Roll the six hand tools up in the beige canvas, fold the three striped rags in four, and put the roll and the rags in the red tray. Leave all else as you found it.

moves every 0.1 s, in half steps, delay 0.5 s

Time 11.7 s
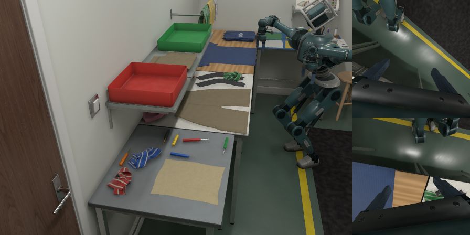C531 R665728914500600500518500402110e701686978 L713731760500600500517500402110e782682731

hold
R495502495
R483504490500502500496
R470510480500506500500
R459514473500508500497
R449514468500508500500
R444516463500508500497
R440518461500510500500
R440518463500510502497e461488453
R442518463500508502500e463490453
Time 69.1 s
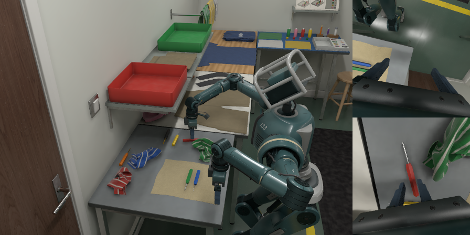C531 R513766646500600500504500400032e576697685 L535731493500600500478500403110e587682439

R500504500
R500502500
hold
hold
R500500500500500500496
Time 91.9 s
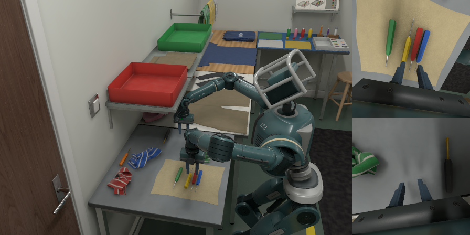C531 R501764652500600500403500523034e569692678 L511756552500600500597500477031e533672486

L490488483500496504500
L486484478499494506500e514484485
L483480472499492508500e518480482
L480476467499490508500e523480478
L478474461501488508500e527480473
L479468457501488510500e532480469
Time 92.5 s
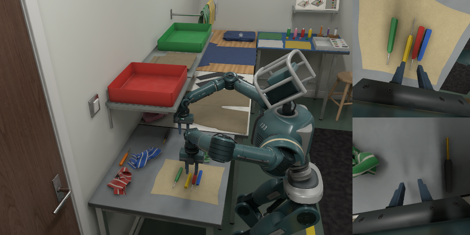C531 R501764652501600500403501523034e569693678 L510754550499600500598501479031e533671485

L479466453501486512500e534480466
L480462447503484512500e539482462
L482460446503484510500e543482461
L484460444503484510500e545486461
L487460442505482513500e551488458
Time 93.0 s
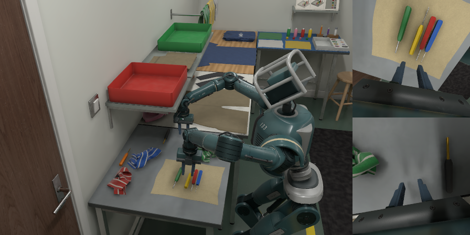C531 R501764652501600500403501523034e569693678 L505748541491600500599509488031e539667479

L491460441509480513500e556492454
L495464441511480511500e556500452
L497468441511480511500e556506454
L500472446511480511500e556512454
L504478448515478510500e556518454
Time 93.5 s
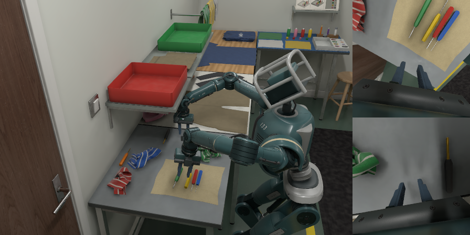C531 R501764652501600500403501523034e569693678 L499737527480598501598520503031e550662469

L508486451517478508500e555526456
L509494457519478508500e553532458
L510502465521478507500e547540461
L511510473524478505500e540546464
L510516483524480503500e532550467
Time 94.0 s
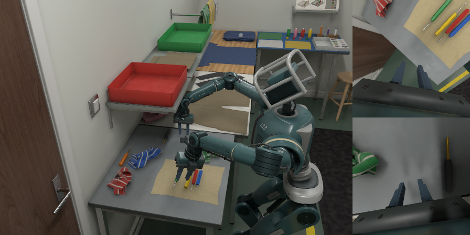C531 R501764652501600500403501523034e569693678 L499728511468595507592529525031e566663455

L511518495526484501500
L511520509526486499500e517558476
L510522519526490499500e508562481
L507524527525496497500e500564484
L506526537523500495500e487568488
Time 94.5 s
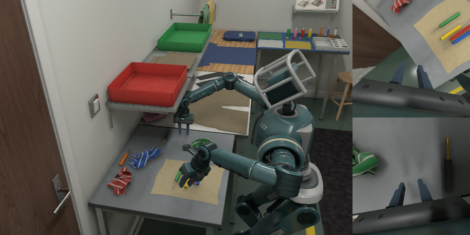C531 R501764652501600500403501523034e569693678 L501728501460590519583527549031e580673444

L507530543519504492500e474570495
L506532549515510490500e468566500
L506532553511516489500e459560507
Re500498498 L507532557507522489500e450554514
L509530561503526490500e441542519
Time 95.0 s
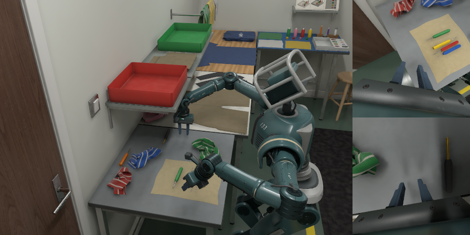C531 R501764652500600500403501523034e569692678 L504734506459583537578511561031e584690437

L512528568499530492500e434538529
L514524566495532491500e434526531
L515520560491532493500e436512533
L516516556486532496500e435500537
L516516550484530496500e439494539
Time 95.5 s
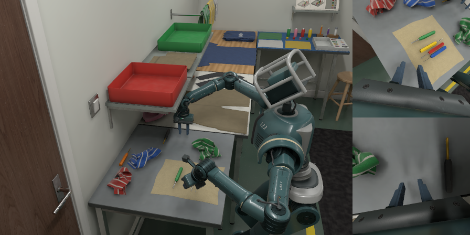C531 R501764652500600500403500523034e569692678 L506742520473582551586497551031e574707438

L515512544484530498500e443486540
L514510536482530500500e447480542
L511508527480528502500e453470539
L508508521477524503500e457466537
Re500502500 L506506515477522503500e463468538
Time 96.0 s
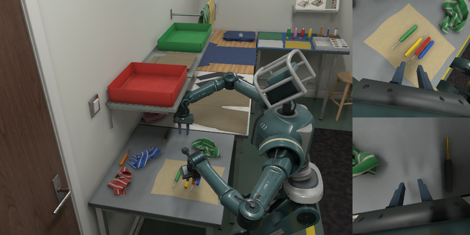C531 R501764652501600500403501523034e569692678 L510749537494587549597494523031e556713447

L503502508477520503500e470464535
L502500504479518504500e474462535
L500500502479516506500
L496500498481514506500e483468528
L495498495483510504500
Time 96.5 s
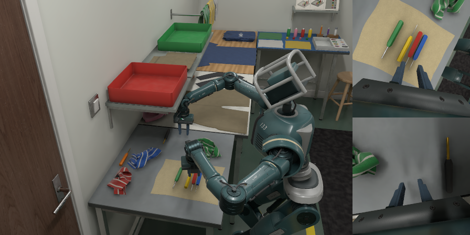C531 R501764652501600500403501523034e569693678 L513751545504595531600497498031e542706458

L497496494483508504500e489470523
L497498494485508504500
L496496496490506503500e497476512
L496498496494504501500
L496498498496502502500
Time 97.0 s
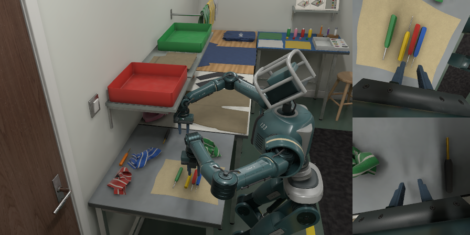C531 R501764652500600500403501523034e569692678 L513751545503599512598499483031e535697467

hold
L500500500498500500500
hold
hold
L504506500500500500496
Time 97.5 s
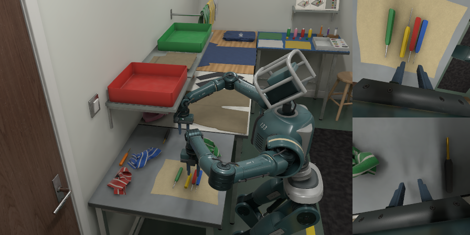C531 R501764652501600500403501523034e569692678 L512751544500600501597500477031e533691471

L508516501500500500491
L510526501500502500500
L512532501500502500493
L514538502
L514540502500502502500
